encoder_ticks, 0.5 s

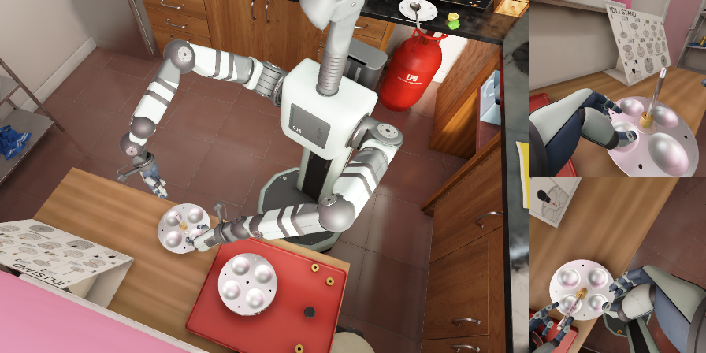R joints 131 33 26 80 37 -49 56, 558 -259 142, 6 80 -59, 0 -59 -81, 20, tips 13 23 104, 20 56 106, 5 55 105, -9 34 55. L joints 103 8 48 84 1 15 5, 584 -117 72, -4 -76 -65, -100 2 3, 24, tips 13 -14 104, 13 -64 106, 5 -36 59, -8 -34 52. Torso joints 675. Base. Camera 707 274 1049, -39 -30 -87, -62 78 0
3541,2425,2339,2962,2474,1495,2680,20,13,23,104,20,56,106,5,55,105,-9,34,55,3218,2136,2589,3008,2062,2218,2108,24,13,-14,104,13,-64,106,5,-36,59,-8,-34,52,675,0,0,2048

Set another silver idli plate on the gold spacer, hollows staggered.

3569,2405,2496,3235,2503,1754,3005,20,13,23,105,20,56,106,5,56,105,-9,34,55,3339,2317,2579,3254,2228,2336,2294,24,13,-14,104,13,-65,106,5,-37,63,-8,-34,55,675,0,0,2048
